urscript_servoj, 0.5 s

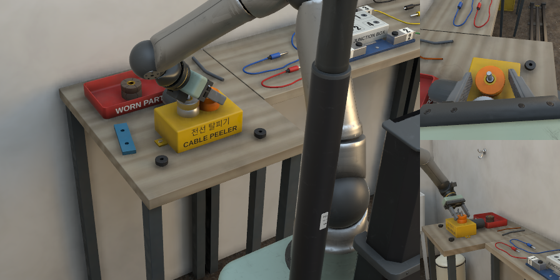R joints 20 21 54 118 -62 84 -42, 461 21 94, 18 -73 -66, -97 -24 0, 64. Torso joints 391. Camera -680 709 911, 70 -42 -58, -51 -86 1
servoj([0.3499, 0.3700, 0.9426, 2.0528, -1.0760, 1.4739, -0.7322])
rq_move(107)
set_torso([0.391])

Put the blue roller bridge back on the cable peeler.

servoj([0.3761, 0.2443, 1.0658, 2.0101, -1.0789, 1.4120, -0.9826])
rq_move(130)
